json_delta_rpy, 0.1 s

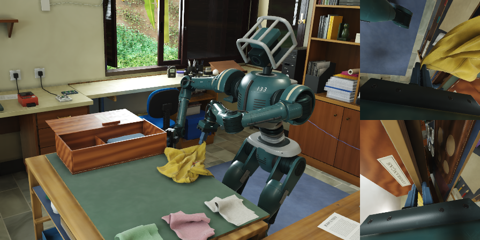R 393 -351 6, 87 49 -4, -4 0 -100, 12. L 237 -211 40, 23 -16 -96, 97 9 22, 3. Base. Camera 1384 1148 764, -56 -76 -32, -81 58 3

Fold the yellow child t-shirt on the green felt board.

{"right": {"grip": 0.06}, "left": {"grip": 0.00}}
